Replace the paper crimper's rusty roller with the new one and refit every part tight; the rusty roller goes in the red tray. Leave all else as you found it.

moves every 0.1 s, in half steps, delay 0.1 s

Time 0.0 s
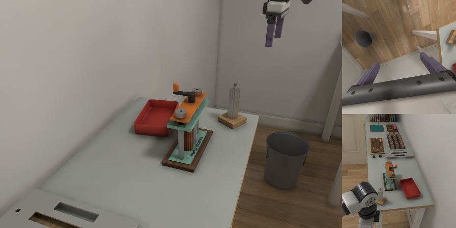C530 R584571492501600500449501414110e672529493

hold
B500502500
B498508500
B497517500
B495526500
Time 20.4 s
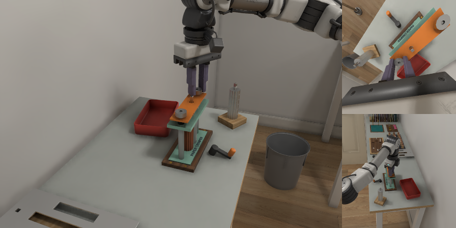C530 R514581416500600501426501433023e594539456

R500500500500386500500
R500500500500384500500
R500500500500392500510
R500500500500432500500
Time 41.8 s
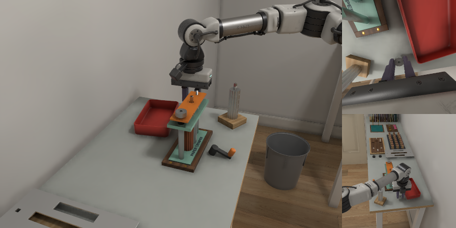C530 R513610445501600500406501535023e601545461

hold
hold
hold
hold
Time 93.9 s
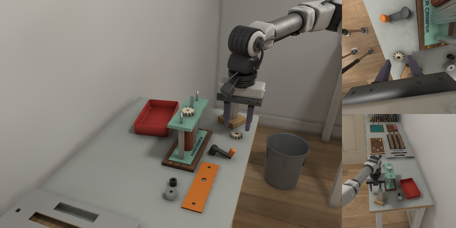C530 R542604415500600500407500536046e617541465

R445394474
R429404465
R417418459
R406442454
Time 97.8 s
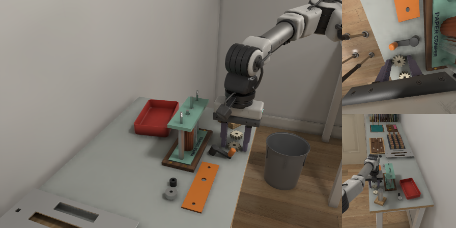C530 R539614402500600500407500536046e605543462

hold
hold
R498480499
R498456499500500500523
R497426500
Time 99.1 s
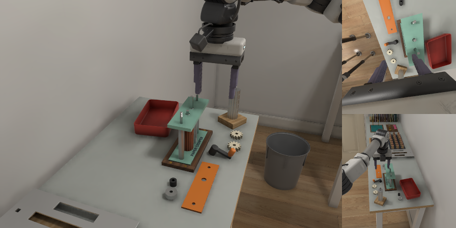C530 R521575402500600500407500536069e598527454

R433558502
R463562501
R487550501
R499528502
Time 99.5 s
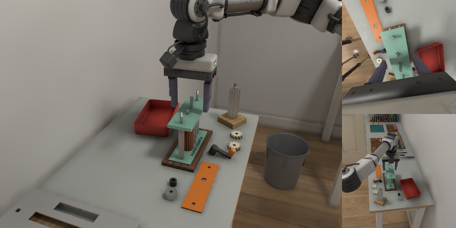C530 R509587402500600500407500536069e587533449

hold
R500502500
R500502500500500500460
R500502500500500500460
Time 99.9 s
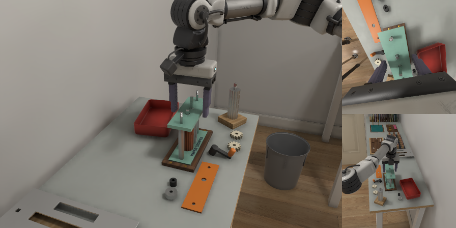C530 R509588402500600500407500536069e587534449

R500500500500500500460
hold
R500500500500500500460
R500500500500500500460
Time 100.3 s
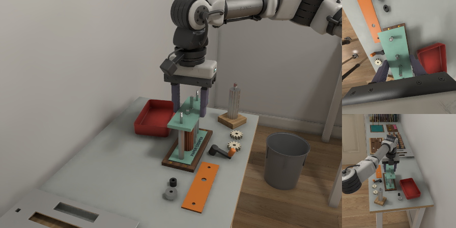C530 R509588402500600500407500536056e587534449

R500500500500500500490
R500500500500500500490
R500500500500500500490
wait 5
R500484500
R500468500
R500456500
R501454498
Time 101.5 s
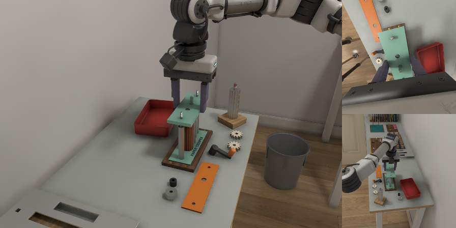C530 R509583402500600500407500536056e587531449

R497454498
R489456492
R462464474
R434480454
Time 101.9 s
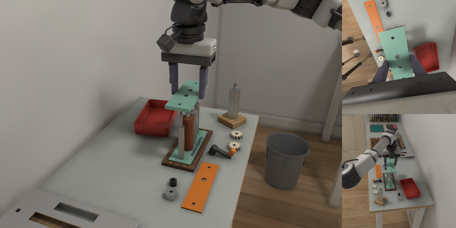C530 R507575401500600500407500536056e586528447

R416506439
R410532437
R420562444502502501500
R433586453
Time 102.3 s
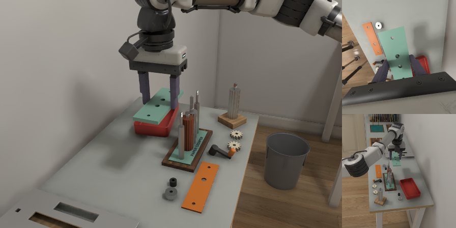C530 R490577389501600500407500536056e571530433

R451604466
R466614476
R479612488
R490600493
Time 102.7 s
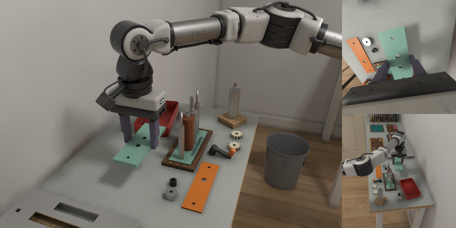C530 R481599382500600501407500537056e561541424

R497574498
R500550500500498500513
R500524500
R500506500500500500500
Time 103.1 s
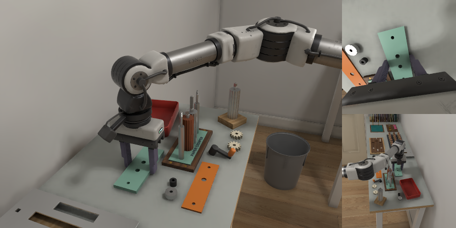C530 R480614382500600501407500536056e560549424

hold
hold
hold
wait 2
R500476500
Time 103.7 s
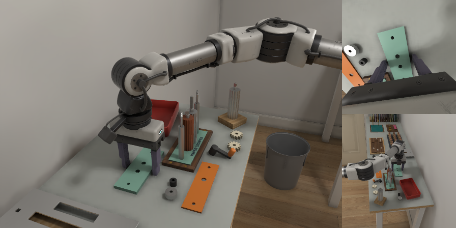C530 R480614381500600501407500536069e560549424

R502448501500500500473
R505412503
R510390507
R522378513
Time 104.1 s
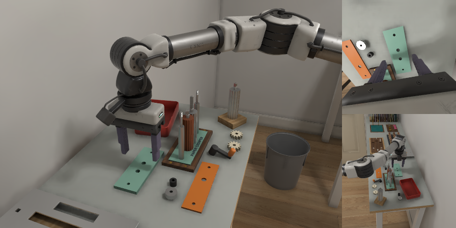C530 R480600382500600501407500536069e560544424

R538382522
R564406537
R584440551
R595492559
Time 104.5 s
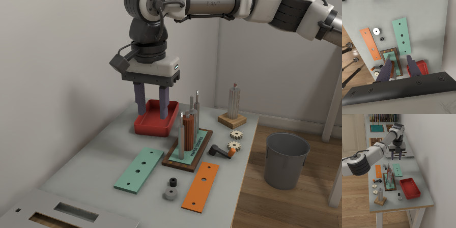C530 R491578388500600501407499536042e568532429

R592536557
R566562541
R536566522
R514562508
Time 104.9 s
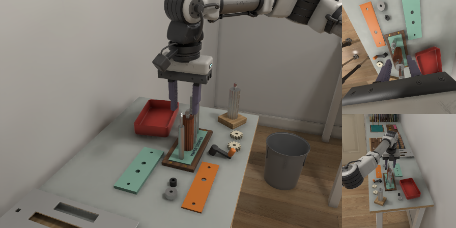C530 R507585398500600501407499536042e583532445

R505552503500500500460
R500530500500500500460
R500510500500500500460
hold
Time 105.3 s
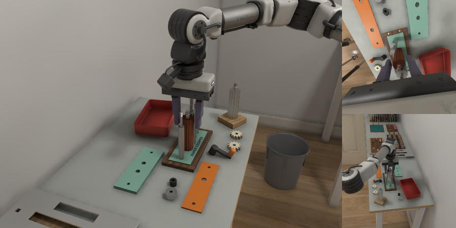C530 R508594399500600501407500536042e584536448

R500498500500500500464
hold
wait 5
R493488500
R483476503
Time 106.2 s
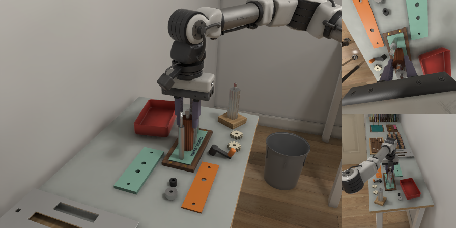C530 R508594399500600501407500536029e584536448

R458474512
R434478525497498505500
R431474550484494506500
R439468577472490509500
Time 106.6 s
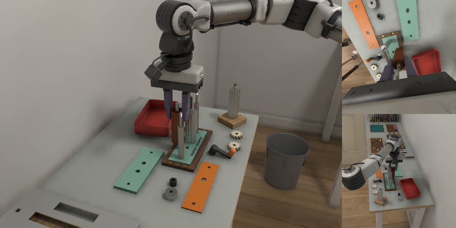C530 R498589402500600499406500535029e579537444

R450474599462486512500
R461486605456484513500
R471498590462486512500
R480502567472488509500
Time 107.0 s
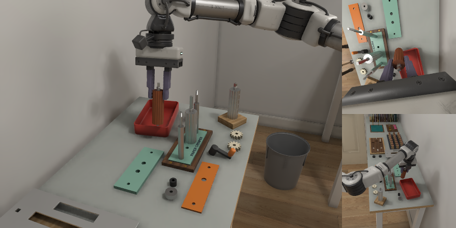C530 R489585420494596474404501527029e581544448

R489502534485492504500
hold
hold
hold
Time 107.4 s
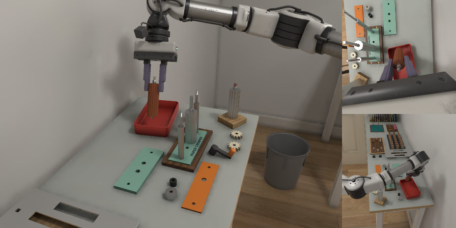C530 R486585429492592461402501521029e579549447

hold
hold
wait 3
R500514500499500502500
R502530501
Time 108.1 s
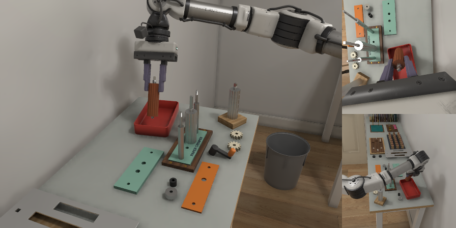C530 R486585429492592461402501521029e579549447

R500540503
R500538500
R501532498
R500522500
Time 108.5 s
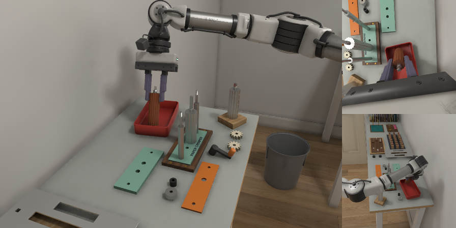C530 R486594429492592461402500521029e581554449

hold
R500502500
hold
hold
R502504514507500497508
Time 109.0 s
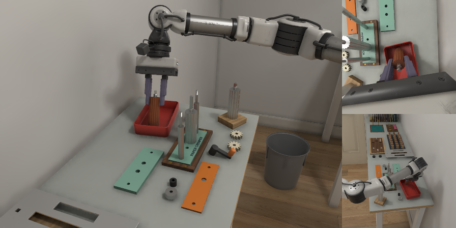C530 R486596429492592461402500521029e581554449

R506512526514500498500
R507520532519500497500
R507524532521500495500
R507524529521500495500
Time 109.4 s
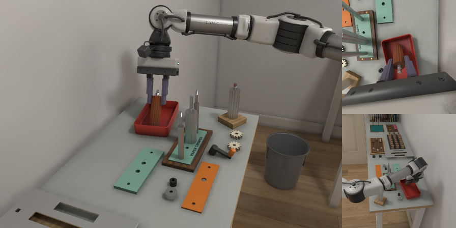C530 R487598434493595469402500521029e581553449

R507530529521500495500
R504532525521500495500
R503536519521500495500
R503536517521500495500
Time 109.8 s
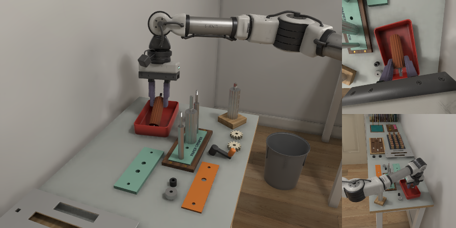C530 R488604440497599485402500521029e581552449

R504536515521500495500
R503534509521500495500
R501532506519500497513
R499520504
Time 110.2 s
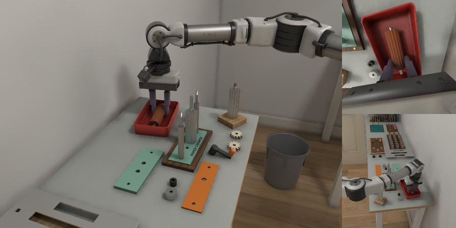C530 R489611442500600499402500521029e579552448

R499508502
hold
hold
hold
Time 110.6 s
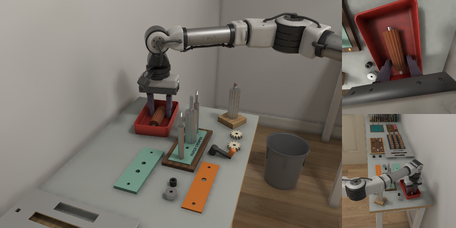C530 R488612443500600501402500521042e579552448

hold
hold
hold
R500478500
R503454500
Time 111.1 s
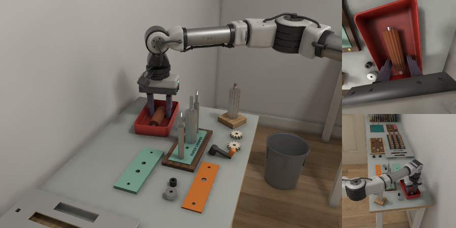C530 R489612443500600501402500521042e579552448

R514436498
R528430495500502500500
R556430490500506500500
R585434486500508500500
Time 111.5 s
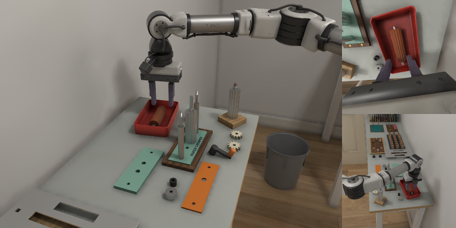C530 R493598442500600501403500522042e585544451

R604438484500508500500
R609444483500508497500
R613452481500510497500
R613458481498510499500
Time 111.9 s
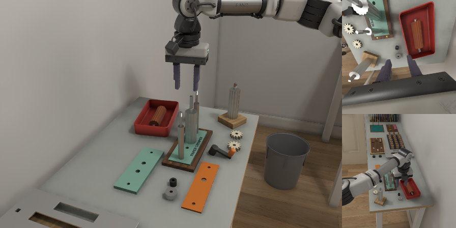C530 R511587439500600501404499527042e600537458

R615464483498510499500
R610474482498510499500
R586492485498508499500
R556508490
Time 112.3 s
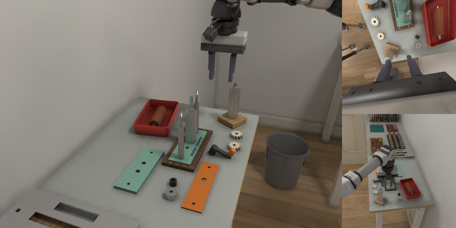C530 R538580435500600501406499535042e625531464

R526512494498502499500
hold
hold
hold
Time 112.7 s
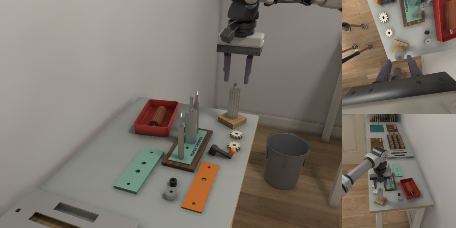C530 R543581434500600500407500536042e628532465

hold
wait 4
R502514501
R500528503
R499538502
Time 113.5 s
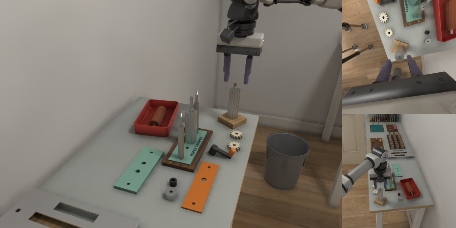C530 R543582434500600500407500536042e628532465

R500540500
R500538500
R500532500
R500520500
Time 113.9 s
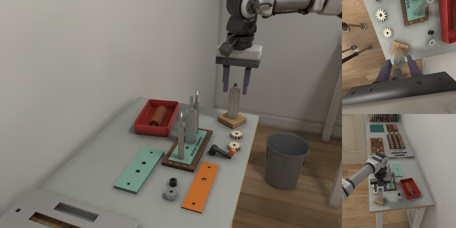C530 R543591434500600500407500536042e628536466

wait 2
R500500500500500500460
R500500500500500500460
R500500500500500500460
hold
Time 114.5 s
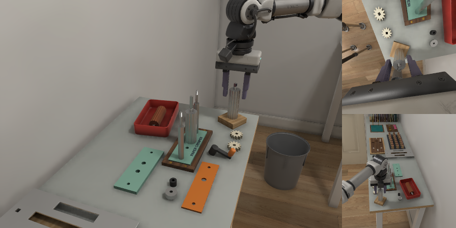C530 R543593434500600500407500536042e628537466

R500500500500500500462
hold
hold
hold
R500484500
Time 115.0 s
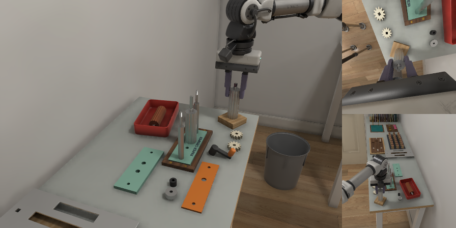C530 R543593434500600500407500536029e628537466

R499468494
R488468475500496500500
R474480453501492498500
R463492430501488498500
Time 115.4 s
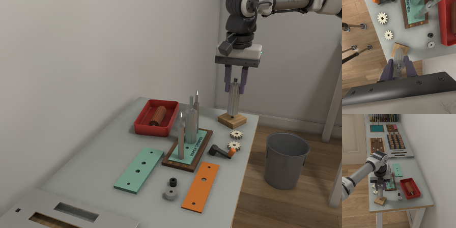C530 R541588431500600500406500535029e626535465

R456498416500486500500
R454502409499484502500
R454502409499484502500
R454502409500486500500
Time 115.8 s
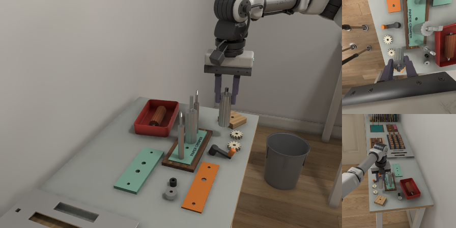C530 R532588413501600500403501525029e611533461

R451502412500486500500
R447504426499486502500
R440508446499488502500
R439512479
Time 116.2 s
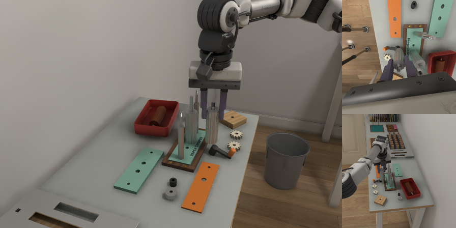C530 R521589396500600500401500515029e594533454

R441512508
R450508523
R461504521
R479502512
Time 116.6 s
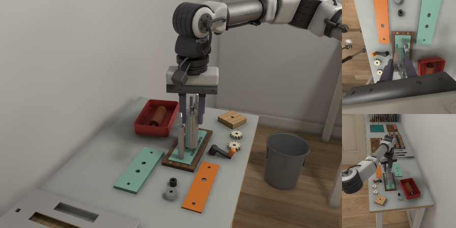C530 R509591397500600500401500513029e585535449

R492500504
hold
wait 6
R502500501
R502504501
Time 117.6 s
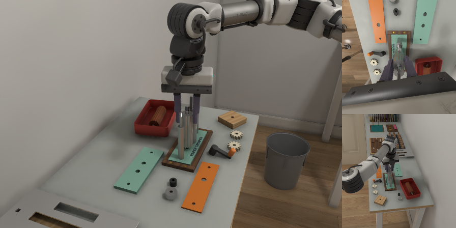C530 R508591398500600500401500513029e584536448

R500508503
R500508503
R500508500
R500508500
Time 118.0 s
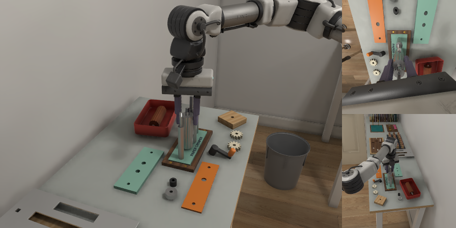C530 R508593399500600500401500513029e584537448

R500506500
hold
hold
R500500500
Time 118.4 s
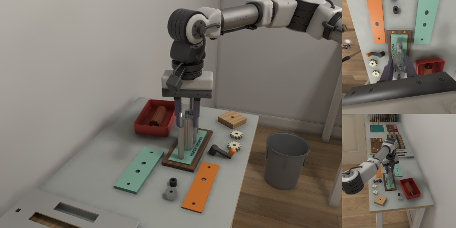C530 R508594399500600500401500513029e584537448

hold
R500500500500500500513
hold
hold
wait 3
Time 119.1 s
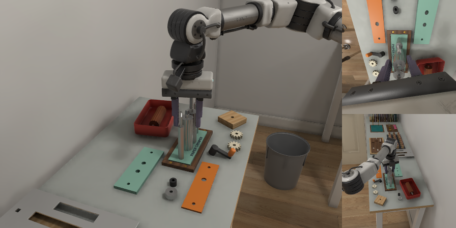C530 R508594399500600500401500513042e584537448

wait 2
R500480500
R498458499500500500527
R485436490502502501500
R468428480500508500500
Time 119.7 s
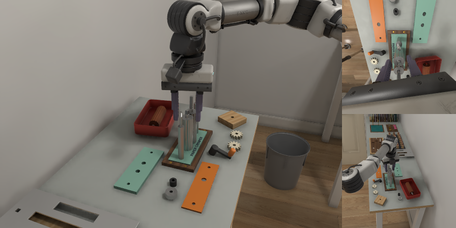C530 R507586398500600500401500514042e583534447

R442436464501514498500
R422456451501520498500
R412494444500522500500
R416534449502522501500
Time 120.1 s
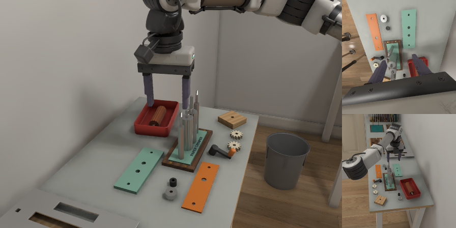C530 R492577389501600501404500526069e570530432

R433574460502516501500
R452598471500512503500
R470610484499508502500
R484608491
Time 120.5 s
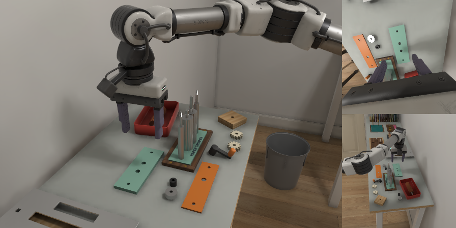C530 R481592382500600501406500535069e562537424

R493588495500502500500
R498560499
R500530500
R499510502
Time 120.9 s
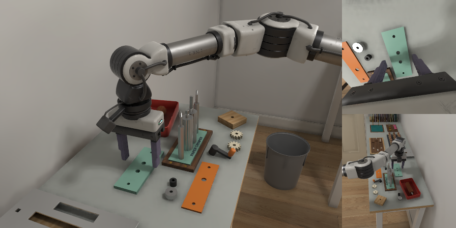C530 R480609381501600501407500536069e560546423

hold
R500500500
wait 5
R500508500
R500518500
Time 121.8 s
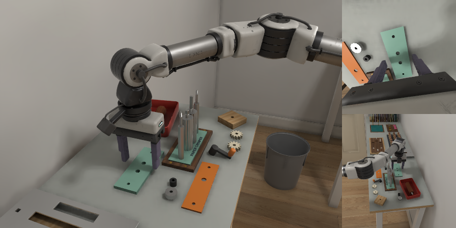C530 R480609382500600501407500536069e560547424

R500524500
R500520500
R500512500
hold
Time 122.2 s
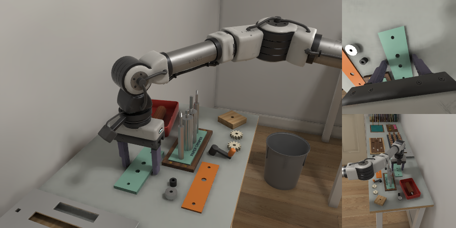C530 R480613382500600501407500536069e560549424

hold
R500500500502500501460
R500500500502500501460
R500500500500500500460
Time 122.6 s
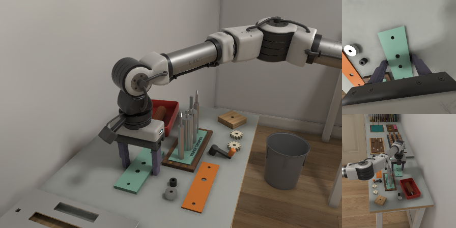C530 R480614381500600501407499536069e560549424

hold
hold
R500500500500500500460
R500500500500500500490
